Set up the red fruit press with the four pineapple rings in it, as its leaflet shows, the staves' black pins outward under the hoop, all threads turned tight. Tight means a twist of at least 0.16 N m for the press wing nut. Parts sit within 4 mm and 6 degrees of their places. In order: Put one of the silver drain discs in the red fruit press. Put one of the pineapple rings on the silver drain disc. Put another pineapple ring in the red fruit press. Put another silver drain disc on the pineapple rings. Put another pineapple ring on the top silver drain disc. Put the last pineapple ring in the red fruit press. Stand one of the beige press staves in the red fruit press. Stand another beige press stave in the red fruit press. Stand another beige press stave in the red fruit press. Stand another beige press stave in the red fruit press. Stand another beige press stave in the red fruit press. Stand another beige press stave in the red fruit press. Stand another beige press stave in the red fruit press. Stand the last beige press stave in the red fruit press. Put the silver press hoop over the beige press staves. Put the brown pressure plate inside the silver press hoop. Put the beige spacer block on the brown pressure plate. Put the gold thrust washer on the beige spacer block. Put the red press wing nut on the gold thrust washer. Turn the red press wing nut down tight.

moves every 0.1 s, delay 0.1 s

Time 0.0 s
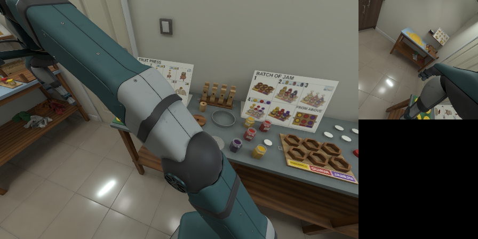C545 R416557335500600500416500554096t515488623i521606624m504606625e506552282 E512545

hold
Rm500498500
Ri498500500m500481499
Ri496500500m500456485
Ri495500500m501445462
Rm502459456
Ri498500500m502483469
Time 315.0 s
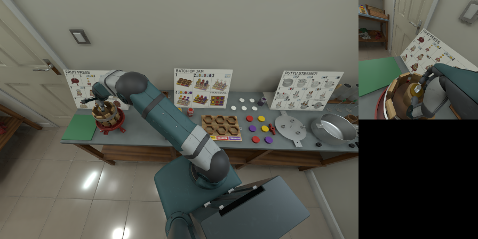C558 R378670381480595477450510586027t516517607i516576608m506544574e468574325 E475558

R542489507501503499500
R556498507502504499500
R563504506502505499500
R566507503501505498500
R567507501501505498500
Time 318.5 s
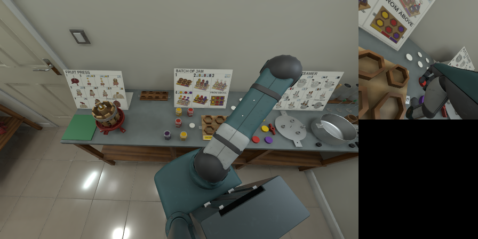C558 R614707375515599492551499586028t516517607i516577608m506544574e578572334 E475558

R569510496498506497500
R569509496498505497500
R568509495498505497500
R567509493499505497500
R562508491499505498500
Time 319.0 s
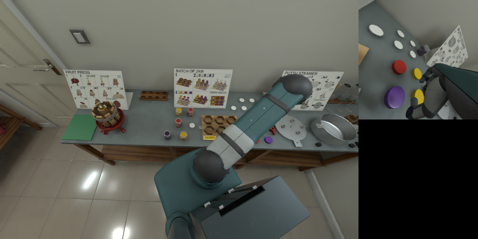C558 R653713373518597487561499579028t516517607i516577608m506544574e592586328 E475558

R553507491499504498500
R538505492499503498500
R524503494
R513501497
R506501499
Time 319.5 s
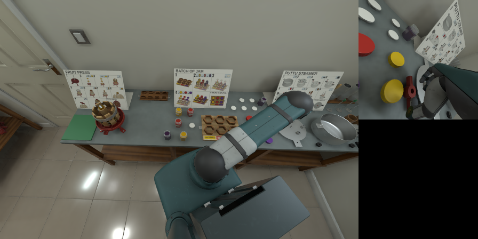C558 R671715370519597484565500576028t516517607i516577608m506544574e598595325 E475558

R503500499
hold
hold
hold
R500508500500500500500
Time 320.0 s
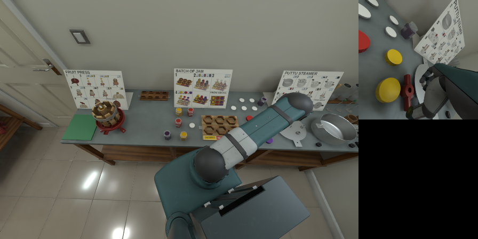C558 R672715369519597484565500576028t516517607i516577608m506544574e598595325 E475558

R501515500
R501517500
R501514500
R500513500
R499511500
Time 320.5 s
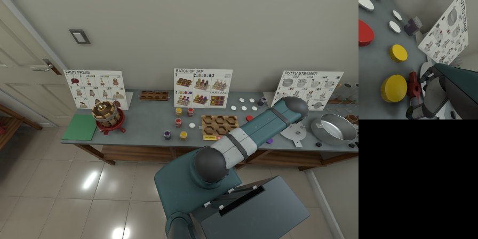C558 R672723369519597484565500576028t516517607i516577608m506544574e600602325 E475558

R499507500
hold
hold
R500500500
Rt500505500i500495500
hold
